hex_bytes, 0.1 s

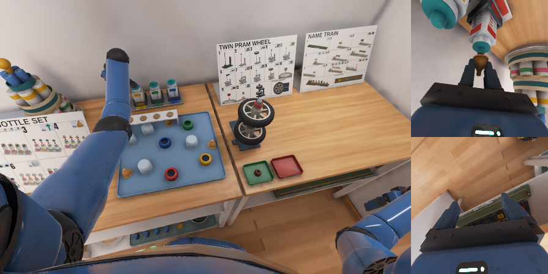R 678 737 182, 0 100 0, -99 0 12, 94. L -439 565 716, -52 76 39, -60 0 -80, 24. Base. Head 7 55. Camera 1509, 0 82 57, 100 0 0

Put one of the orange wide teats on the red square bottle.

800800800800800800000800800800800800800C31800800800800800
